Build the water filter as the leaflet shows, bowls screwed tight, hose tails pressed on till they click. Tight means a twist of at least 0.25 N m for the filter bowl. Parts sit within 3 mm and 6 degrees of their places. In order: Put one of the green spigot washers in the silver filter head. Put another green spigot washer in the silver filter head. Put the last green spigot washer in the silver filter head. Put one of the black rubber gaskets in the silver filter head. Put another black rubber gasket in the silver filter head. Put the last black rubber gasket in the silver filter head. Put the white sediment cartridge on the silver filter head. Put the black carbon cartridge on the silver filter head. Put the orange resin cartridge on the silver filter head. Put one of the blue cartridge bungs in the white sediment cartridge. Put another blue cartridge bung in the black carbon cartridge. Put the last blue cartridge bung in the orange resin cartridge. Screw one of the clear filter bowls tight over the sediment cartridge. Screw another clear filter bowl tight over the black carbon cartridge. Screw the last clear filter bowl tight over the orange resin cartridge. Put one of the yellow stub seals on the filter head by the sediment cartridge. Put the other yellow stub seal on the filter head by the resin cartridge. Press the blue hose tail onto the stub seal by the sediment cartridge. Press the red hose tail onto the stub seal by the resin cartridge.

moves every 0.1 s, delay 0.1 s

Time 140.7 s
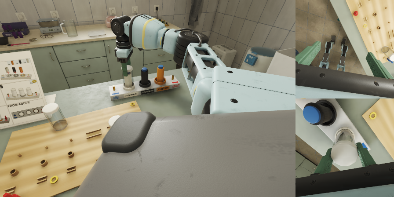C540 R472596416499600500484500401055e534549371 L425552266500600500533500594110e416530198 E430540

hold
R500500500500500500500
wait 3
R500500500500492500515
R500500500500482500509
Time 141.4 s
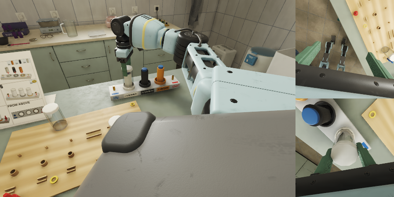C540 R472596416499600500485500401055e534549371 L425552266500600500533500594110e416530198 E430540

R500499500499467500500
R500500500499453500500
R500500500500447500500
R500500500500446500500
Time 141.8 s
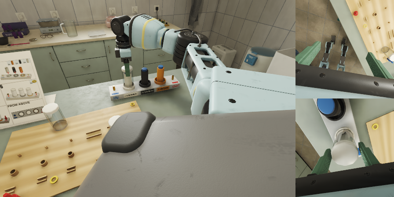C540 R472596416500600500541500409064e534549371 L425552266500600500533500594110e416530198 E430540

R500500500499445500500
R500500500499445500500e500496500
R500500500499446500500
R500499500499446500500
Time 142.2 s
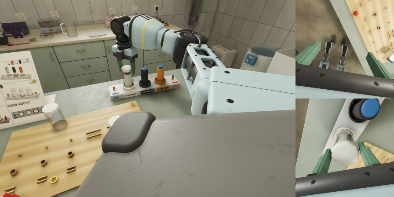C540 R472596416500600500595500469064e534548371 L425552266500600500533500594110e416530198 E430540

R500501500499445500500
R500500501500446500500
R500500500500446500500
R500500500499445500500
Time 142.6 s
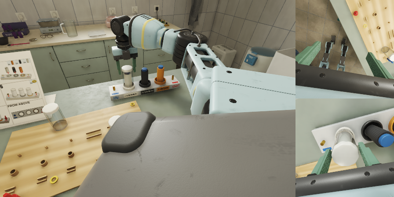C540 R472596416500600500587500550064e534549371 L425552266500600500533500594110e416530198 E430540

R501500500499445500500
R500500500499446500500e502497499
R500500500499446500500
R500499500499446501500
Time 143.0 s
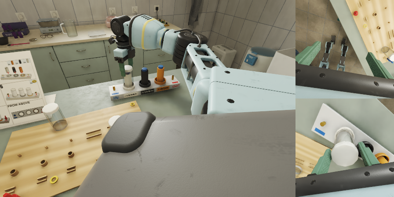C540 R472596416500600500521500598064e534548371 L425552266500600500533500594110e416530198 E430540

R500500500499446500500
R500500500500446500500
R500500500500445500500
R500500500499446500500
